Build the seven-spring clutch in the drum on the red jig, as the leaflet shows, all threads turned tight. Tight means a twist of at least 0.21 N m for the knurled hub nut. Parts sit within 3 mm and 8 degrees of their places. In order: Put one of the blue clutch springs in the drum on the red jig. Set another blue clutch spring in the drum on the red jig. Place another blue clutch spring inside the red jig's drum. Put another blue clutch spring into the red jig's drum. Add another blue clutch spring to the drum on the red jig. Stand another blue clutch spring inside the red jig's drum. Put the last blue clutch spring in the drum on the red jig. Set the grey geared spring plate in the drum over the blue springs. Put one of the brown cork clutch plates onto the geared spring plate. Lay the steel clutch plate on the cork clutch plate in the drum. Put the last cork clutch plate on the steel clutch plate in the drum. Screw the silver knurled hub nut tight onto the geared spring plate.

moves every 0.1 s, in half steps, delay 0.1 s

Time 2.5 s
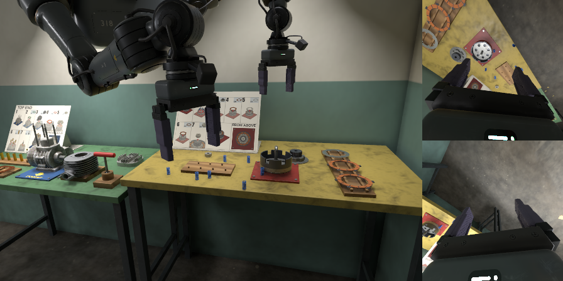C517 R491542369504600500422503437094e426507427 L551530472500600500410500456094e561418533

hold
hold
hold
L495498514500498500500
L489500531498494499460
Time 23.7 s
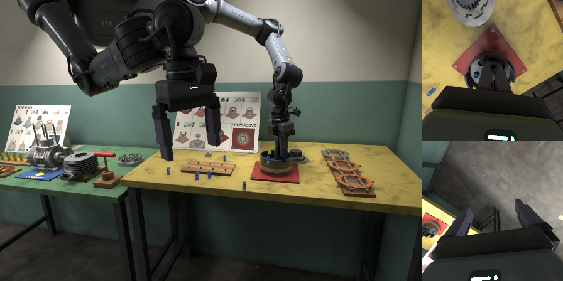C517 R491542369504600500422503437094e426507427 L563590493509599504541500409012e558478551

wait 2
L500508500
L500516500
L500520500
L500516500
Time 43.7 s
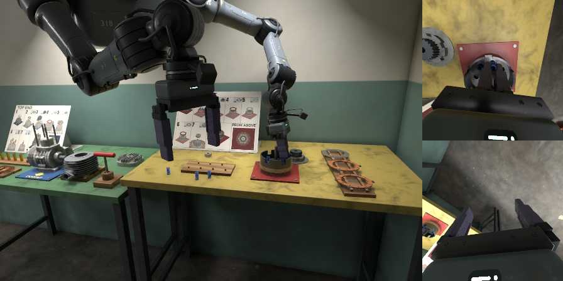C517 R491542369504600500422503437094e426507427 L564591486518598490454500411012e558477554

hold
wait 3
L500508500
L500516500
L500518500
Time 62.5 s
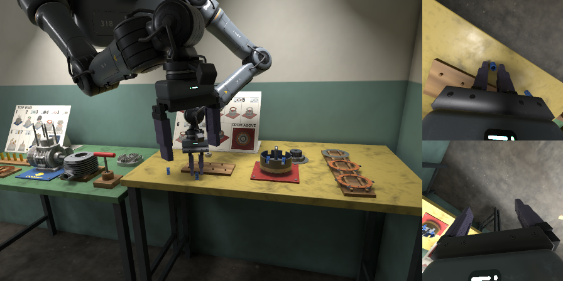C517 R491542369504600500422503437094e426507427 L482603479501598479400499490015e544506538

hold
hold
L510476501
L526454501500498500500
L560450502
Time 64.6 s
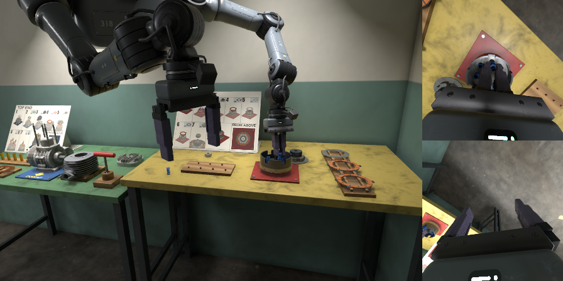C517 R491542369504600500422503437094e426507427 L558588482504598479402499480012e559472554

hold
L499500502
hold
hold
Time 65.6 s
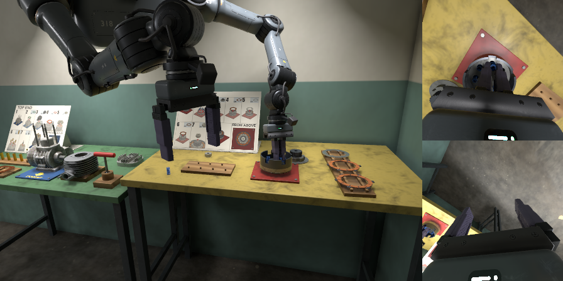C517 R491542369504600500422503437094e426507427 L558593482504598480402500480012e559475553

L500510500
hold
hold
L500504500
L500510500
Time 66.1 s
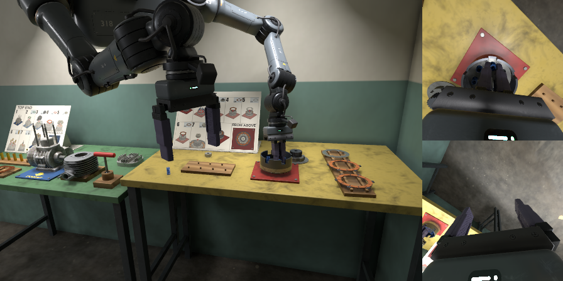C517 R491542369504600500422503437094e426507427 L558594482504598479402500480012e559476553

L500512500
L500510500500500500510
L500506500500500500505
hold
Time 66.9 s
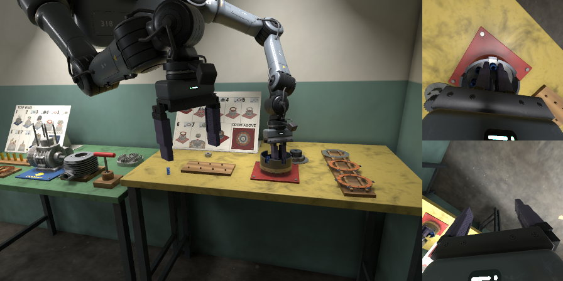C517 R491542369504600500422503437094e426507427 L558597482504598480402500480017e558478552

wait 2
L500474500
L494450500
L470444503500506500500
L435456507500514500513
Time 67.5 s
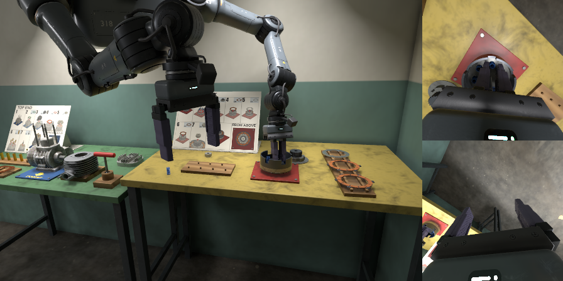C517 R491542369504600500422503437094e426507427 L558591482504598479402500480017e559474554

L407472509500520500500
L396488510500524500500
L390496510500528500500
L390498510500530500500
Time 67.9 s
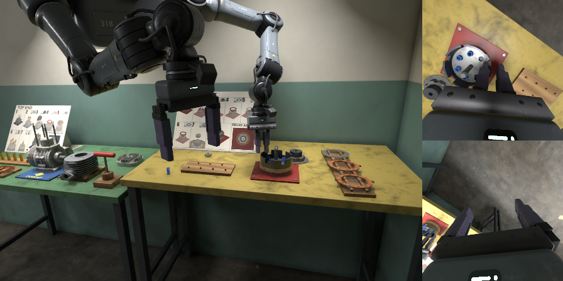C517 R491542369504600500422503437094e426507427 L540585484501598479400500494027e559471557

L390500510502532501500e499522486
L392500512502532501500
L391502509500534500500
L389504512500534500500
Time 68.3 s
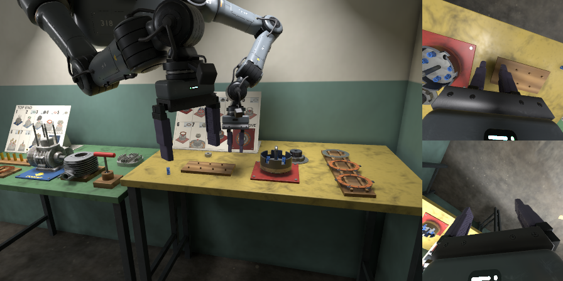C517 R491542369504600500422503437094e426507427 L516584486496598480402500518030e558477554

L390504510500534500500
L392506512500534500500
L392508512500532500500
L392510512500530500500
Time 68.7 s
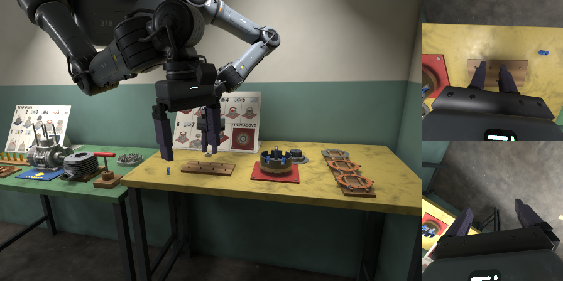C517 R491542369504600500422503437094e426507427 L492585489491598481410500543030e554488549

L392512512499530502500
L393514510500528500500
L400518511500524500500
L410522509500520500500
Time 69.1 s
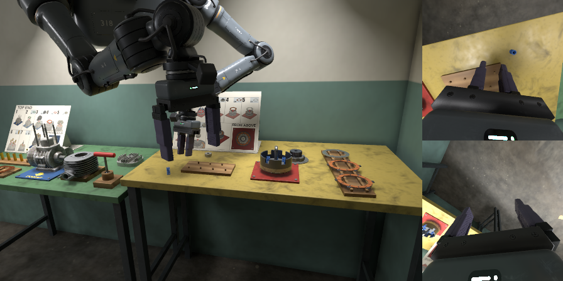C517 R491542369504600500422503437094e426507427 L468588491487598484422500562030e546503542

L444528507500512500500
L476528503
L497516500
L500504500
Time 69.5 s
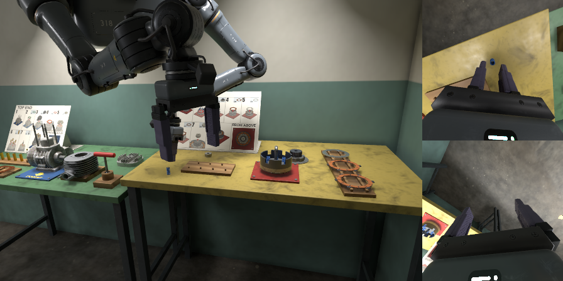C517 R491542369504600500422503437094e426507427 L454594492486598485428501570030e539511536

hold
L500500500
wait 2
L498520499
L498538496502502501500
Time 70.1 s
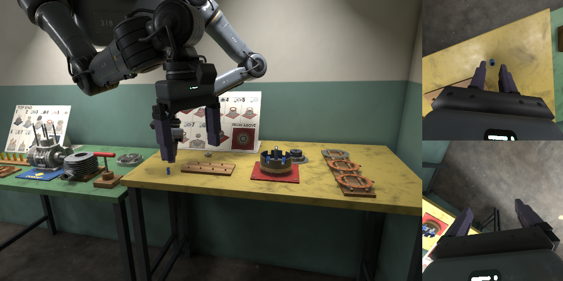C517 R491542369504600500422503437094e426507427 L454595492486598485428500570030e539511536

L500540497
L501532498500500500500
L500520500
hold
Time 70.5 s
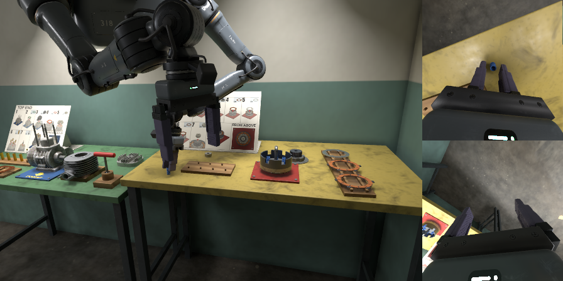C517 R491542369504600500422503437094e426507427 L454603492485598485429500570030e538513533

L500500500
L500498500500500500470
L500500500
L500500500
hold
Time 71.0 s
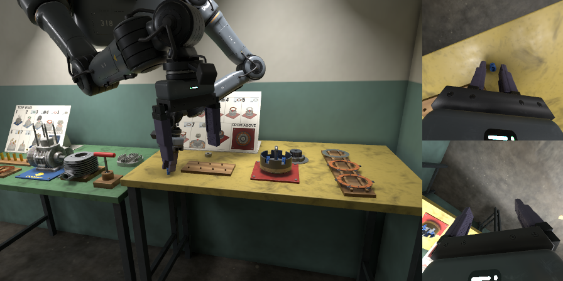C517 R491542369504600500422503437094e426507427 L454603492485598485429500570026e538513533

hold
hold
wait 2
L511480499
L525460498
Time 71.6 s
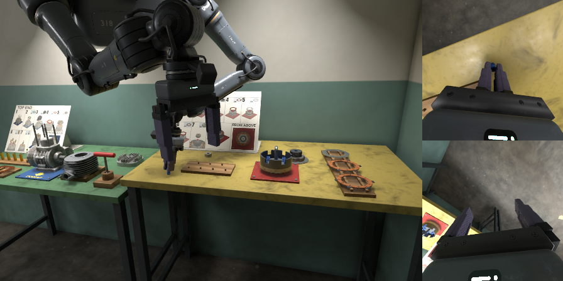C517 R491542369504600500422503437094e426507427 L454603492485598485429500570012e538513533

L558456495500498500500
L586464493
L600470492500498500500
L601474490500498500500
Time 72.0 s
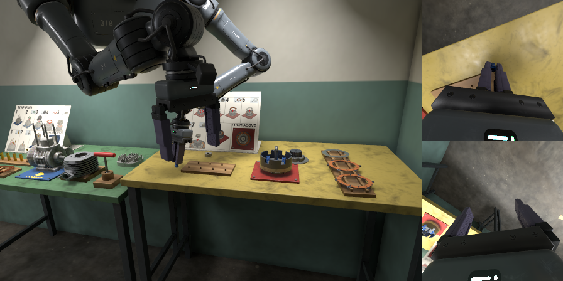C517 R491542369504600500422503437094e426507427 L466594491485598485428500570012e545505538

L599478490500498500500
L600482492
L603482491500498500500
L604482490500496500500
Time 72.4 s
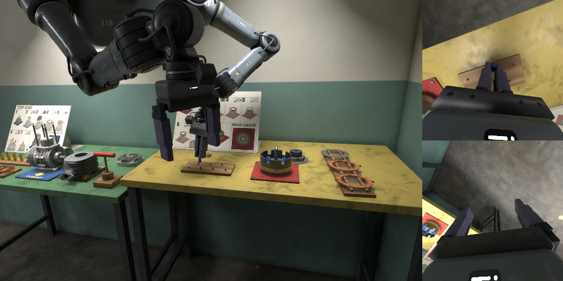C517 R491542369504600500422503437094e426507427 L488589489486598485427500568012e554490545

L601484490
L601486490500498500500
L603486489500498500500
L604488490500498500500
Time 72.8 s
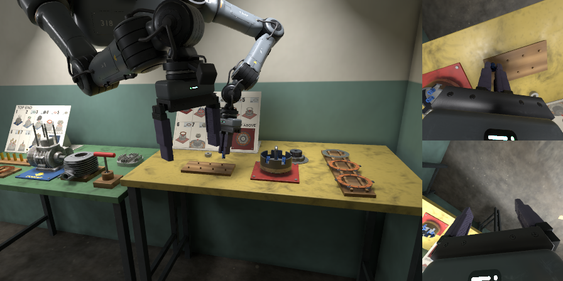C517 R491542369504600500422503437094e426507427 L511586487486598484426500567012e559477550

L604490490500496500500
L603492491
L603496491501498498500
L599502490
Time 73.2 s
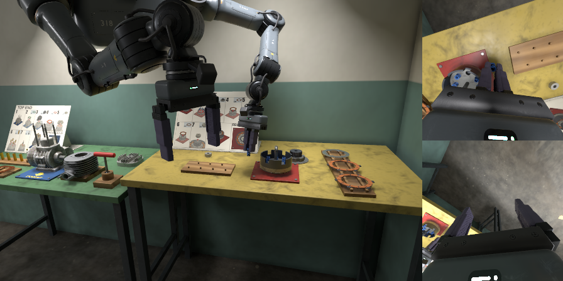C517 R491542369504600500422503437094e426507427 L534583485486598484424500565012e560470554

L575514493
L546528495
L521534497
L507530498
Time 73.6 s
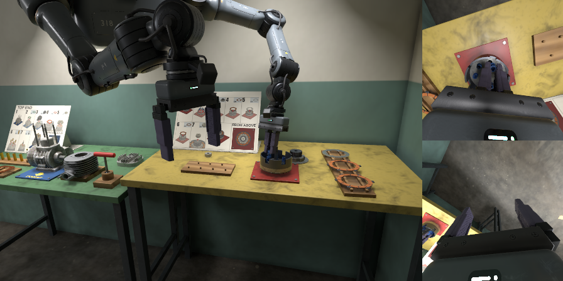C517 R491542369504600500422503437094e426507427 L550586484486598485424500565012e560471552

L500518500
L499506502500498500500
hold
hold
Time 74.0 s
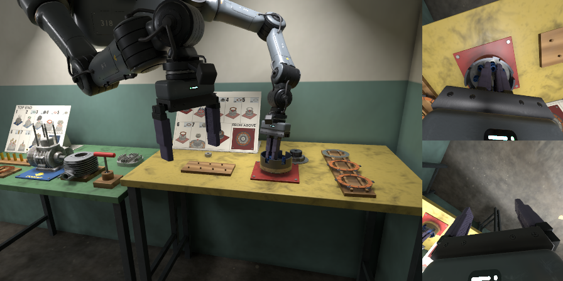C517 R491542369504600500422503437094e426507427 L551590483487598484424500565012e560473550

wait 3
L500508500
L500516500
L498518499
L500516500
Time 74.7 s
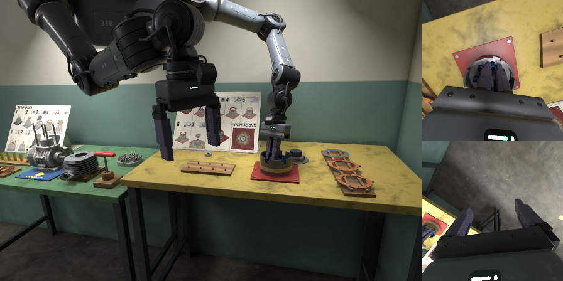C517 R491542369504600500422503437094e426507427 L551592483487598484423500564012e560474550

hold
hold
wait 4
L499504502
L500504503
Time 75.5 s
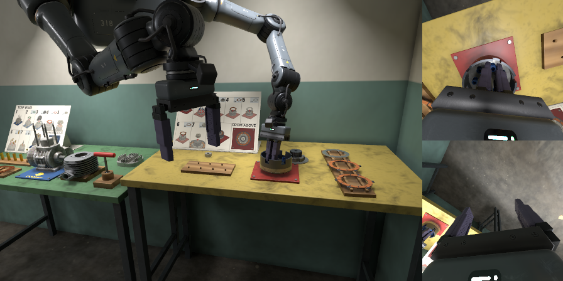C517 R491542369504600500422503437094e426507427 L551593483486598484424500564012e560475549

L503504503
L503504500
hold
L498500499
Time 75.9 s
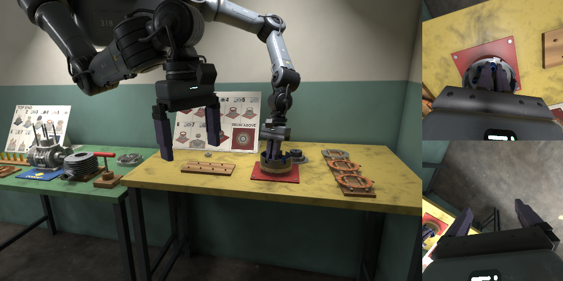C517 R491542369504600500422503437094e426507427 L551594483486598484423500564012e560475549

L499500502
L500504503
hold
L500504500500500497500
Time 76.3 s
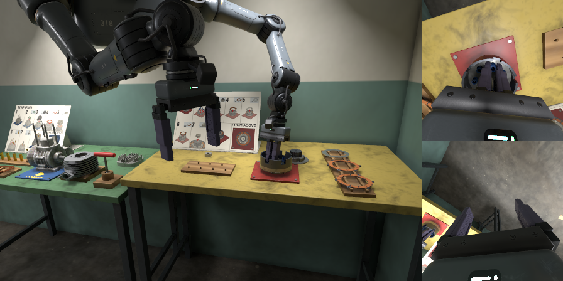C517 R491542369504600500422503437094e426507427 L551594484487598484423500564012e560475549

L500504500
L500506500501500498500
L500506500501500498500
L500504500
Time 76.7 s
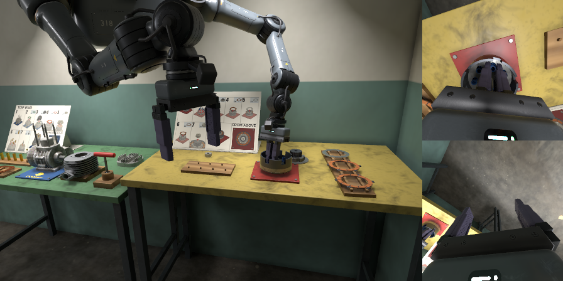C517 R491542369504600500422503437094e426507427 L551595484488598484423501564012e560476549

L500504500501498498500
L502504501
L502504501500500497500
L502504501501500496500
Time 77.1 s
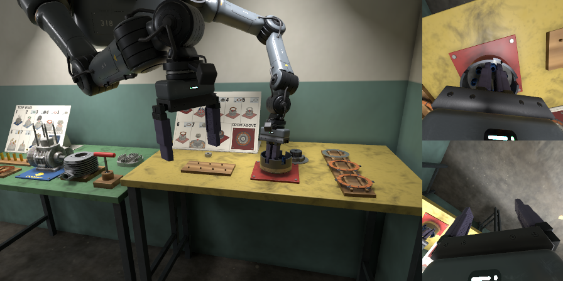C517 R491542369504600500422503437094e426507427 L551596484489598485423501564012e560476548

L502504501
L502504501
L502506501501500498500
hold
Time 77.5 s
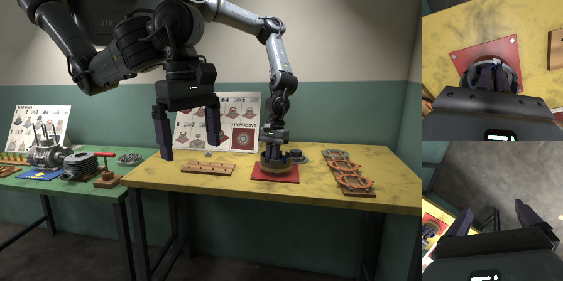C517 R491542369504600500422503437094e426507427 L551597484490599486423502564012e560477548

L502508501
L502506501
L500504500
hold
L499504502
R500500500 L500500500500500500500
hold
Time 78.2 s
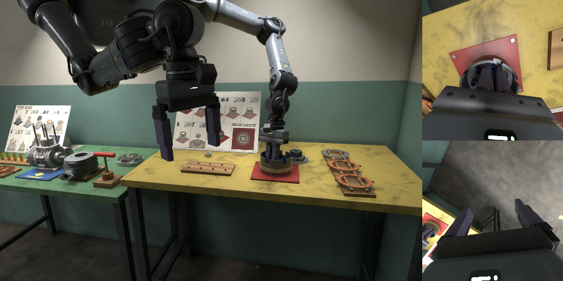C517 R491542369504600500422503437094e426507427 L551597484491599486423502564012e560477548

hold
hold
hold
L500500500500500500510
L500500500500500500505
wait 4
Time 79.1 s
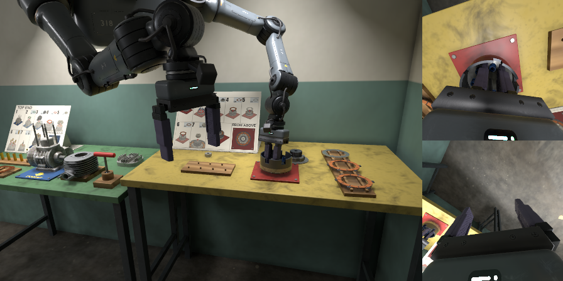C517 R491542369504600500422503437094e426507427 L551597484491599486423502564022e560477548

hold
hold
L500476500
L502448501500498500500
L508430507497488500500
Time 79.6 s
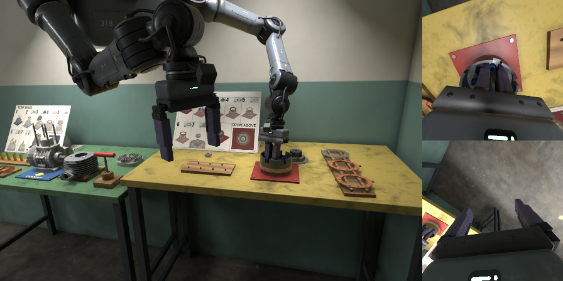C517 R491542369504600500422503437094e426507427 L551595484491599486423502564017e560476549

L512424513494478500540
L522436527493472502540
L531456538492468503540
L537474543492466503540
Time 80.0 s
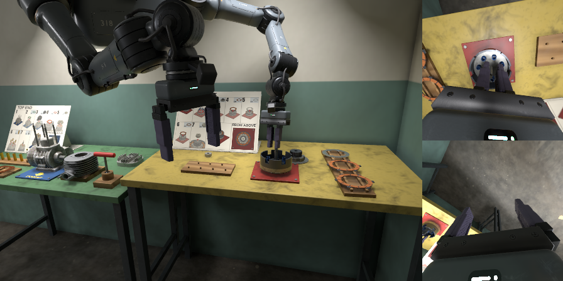C517 R491542369504600500422503437094e426507427 L554580487493598482415504552017e560464558

L538484544492466501540
L537494543492466501537
L537500543492464503500
L537504543490464502500
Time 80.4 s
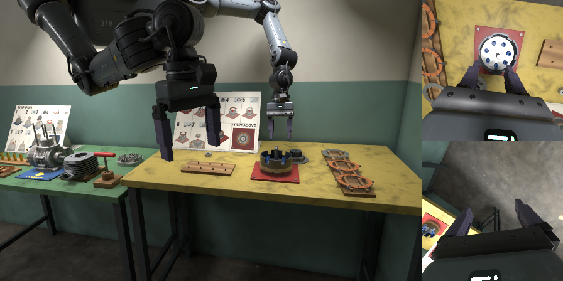C517 R491542369504600500422503437094e426507427 L562576496498597474404505528061e557454566

L537506543492466501500
L534510543492466501500
L535512541492466501500
L537516543492466501500
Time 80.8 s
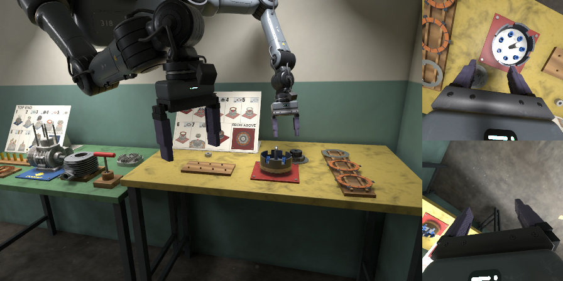C517 R491542369504600500422503437094e426507427 L570577505504595468400505501069e555449570

L537520543492466501500
L537524543490466502500
L536530544492466503500
L534542543493468502500
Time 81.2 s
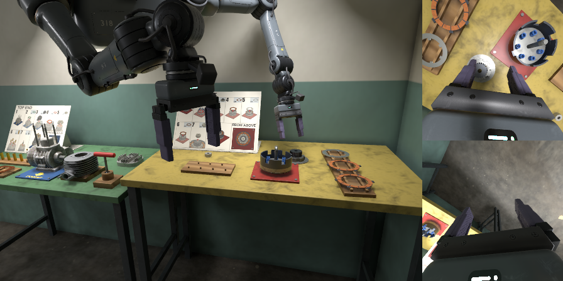C517 R491542369504600500422503437094e426507427 L578581515512592464403503475069e555449571

L529550536494470500500
L518544521496480499500
L508534509497490500500
L502518501
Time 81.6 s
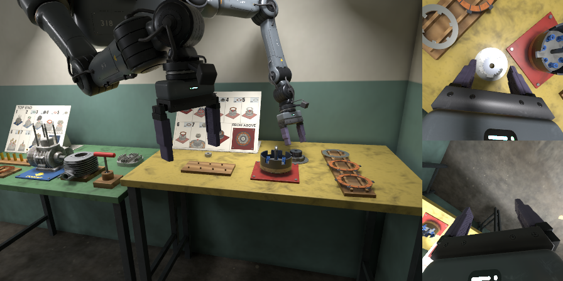C517 R491542369504600500422503437094e426507427 L584591523519591463411500455069e556456568

L500506500
hold
hold
hold
L500518497
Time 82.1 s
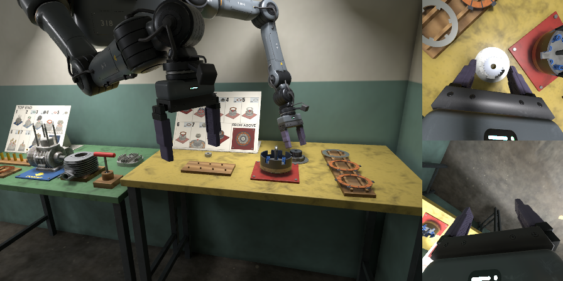C517 R491542369504600500422503437094e426507427 L585593523519591463411500454069e556458568

L500536494
L497540495
L500532497
L503516500500500497500
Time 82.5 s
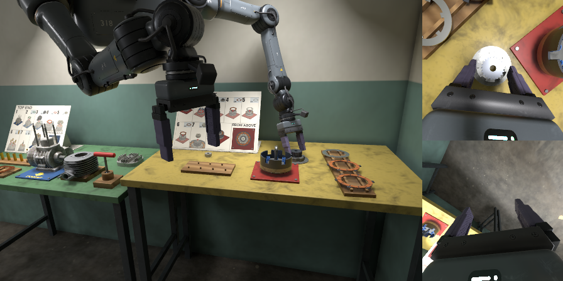C517 R491542369504600500422503437094e426507427 L584600522519591463411499454069e556463566

L500504500
hold
L500500500500500500464
hold
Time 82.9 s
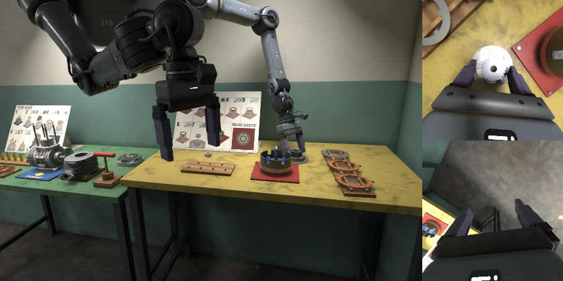C517 R491542369504600500422503437094e426507427 L585601522520591463411500454069e556466565

hold
hold
hold
hold
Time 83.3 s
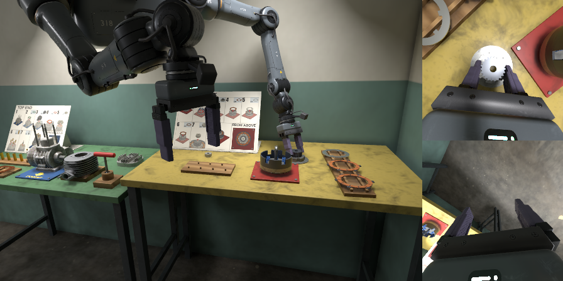C517 R491542369504600500422503437094e426507427 L585601522520591463411500454050e556466565

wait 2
L500476500
L498452499
L496424486498496499500
L485408474498492499500
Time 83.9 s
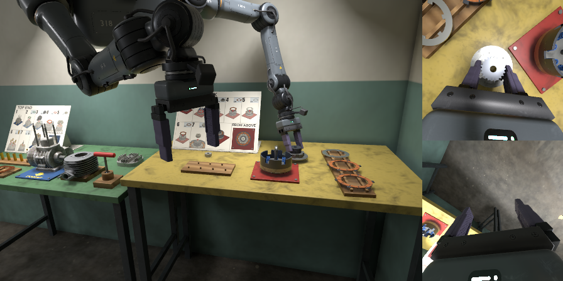C517 R491542369504600500422503437094e426507427 L584595522520591463412500453050e556461566

L466412457499490502500
L454426446499488502500
L447438436498484499500
L444444433498484499500
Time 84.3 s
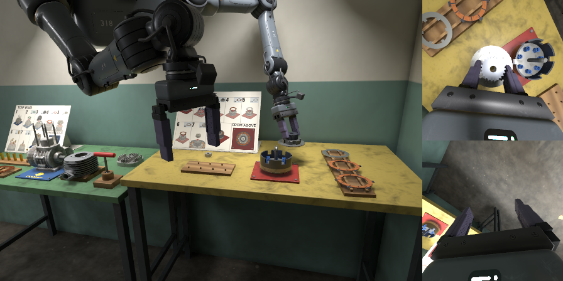C517 R491542369504600500422503437094e426507427 L576578512523591466416501446050e555448571

L441450430497484500500
L441460430497486500500
L443478432497488500500
L448494438497490500500
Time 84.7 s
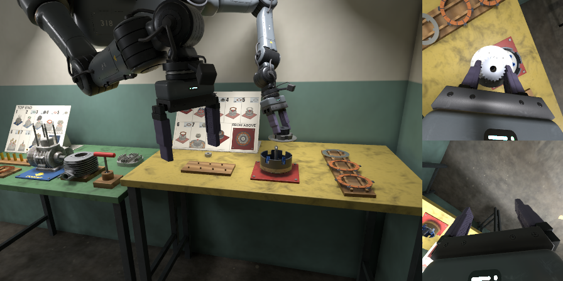C517 R491542369504600500422503437094e426507427 L563570497527591468423501436050e555448570

L466510460500494500500
L486518483500496500500
L498512499
hold
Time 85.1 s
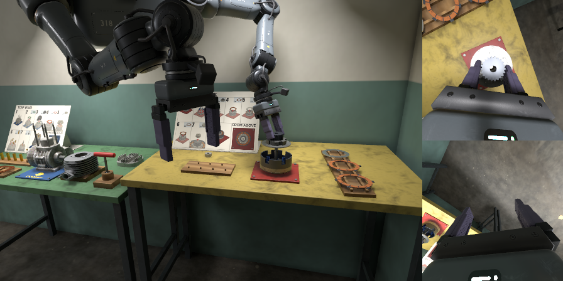C517 R491542369504600500422503437094e426507427 L556573490528591469426500433050e557456566

hold
hold
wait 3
L503494500498500499500
hold
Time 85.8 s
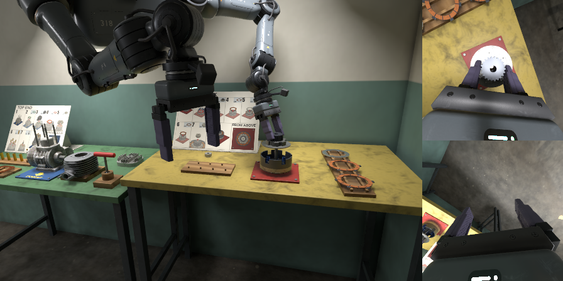C517 R491542369504600500422503437094e426507427 L556573490528591469426500433050e557457566

L503500500
L501504498
L500504500498500499500
L500504500
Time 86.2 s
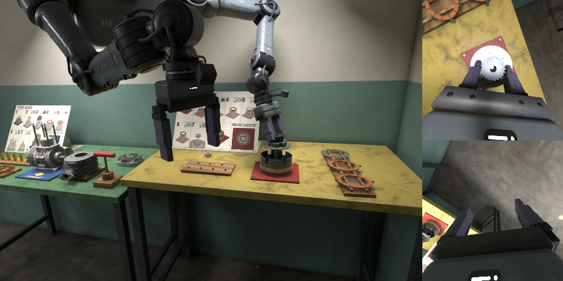C517 R491542369504600500422503437094e426507427 L557574490529591469426500433050e557457565

L500506500
L501504498
L503504500
L502506501
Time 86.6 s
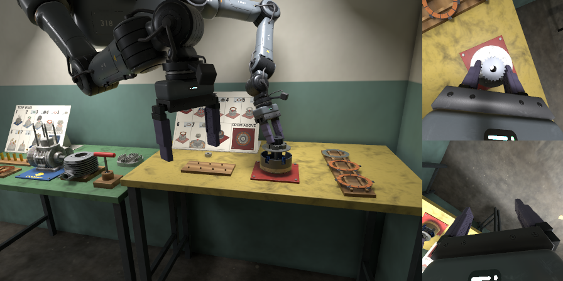C517 R491542369504600500422503437094e426507427 L557577490529590469426500433050e557459565

L500506500
L500504500
L502504501
L502506501
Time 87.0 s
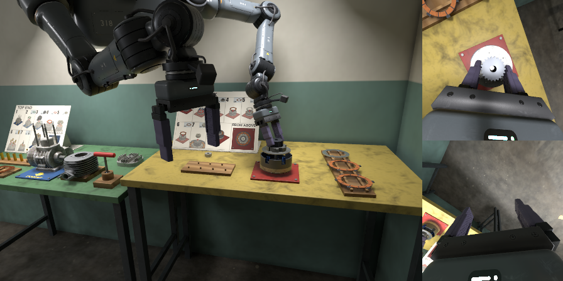C517 R491542369504600500422503437094e426507427 L557579490529590469426500433050e558461564

L500506500
L500504500
L502504501
L502506501
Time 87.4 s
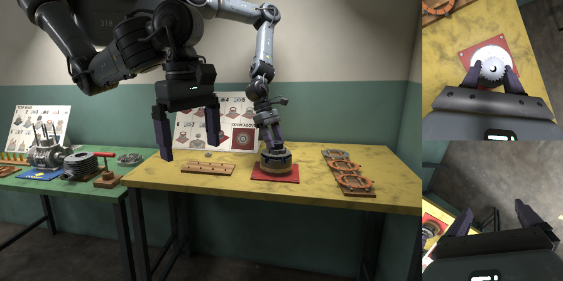C517 R491542369504600500422503437094e426507427 L557581490529590469426500433050e558463564

L500506500
L501504498
L501504498
L502504501
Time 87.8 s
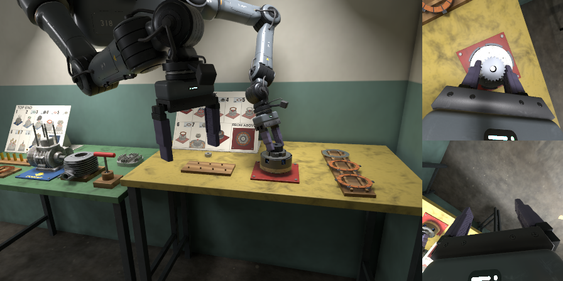C517 R491542369504600500422503437094e426507427 L557584490529590469426500433050e558464563

L500504500e501504493
L500504500e504502490
L501504498e502504491
L502506501e498508496
